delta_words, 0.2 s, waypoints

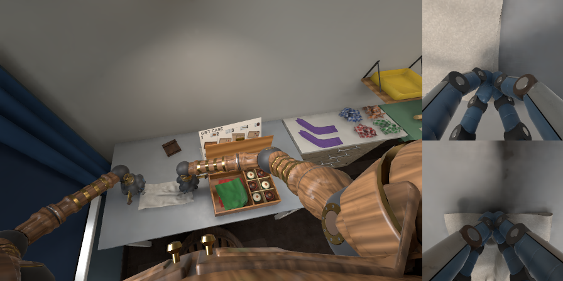R -132 1051 346, 0 100 0, -57 0 -82, 0, tips 0 -8 183, 10 2 184, 0 11 180, -12 -2 177. L -447 1051 326, -1 100 0, -57 0 -82, 0, tips 0 9 181, 11 0 180, 0 -11 181, -9 -1 183. Base. Camera 1076, 0 83 56, 100 0 0

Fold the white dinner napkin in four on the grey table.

R right 1 down 1 away 2t500496498i504498498m500505497r493502499 L left 2 away 1 close 1t500508498i504500496m500497495r498501495 B500500500
